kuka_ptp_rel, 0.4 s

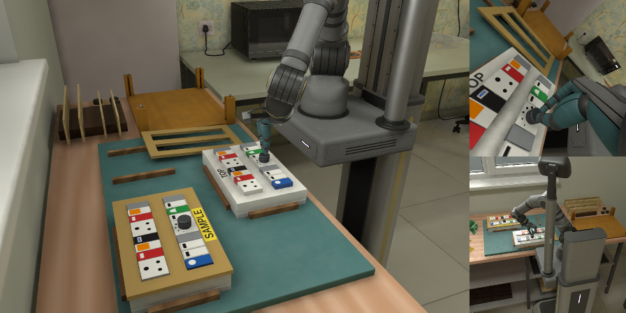R joints -59 27 -15 107 -14 78 150, 324 178 901, -2 0 -100, -17 -99 0, 0, tips 13 32 104, 14 46 105, 5 37 63. Torso joints 536. Base. Camera 681 949 1321, -30 -83 -46, -94 34 0

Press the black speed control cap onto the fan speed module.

PTP_REL {A1 -0.01, A2 1.65, A3 0.16, A4 0.23, A5 -0.13, A6 -1.80, A7 0.49}
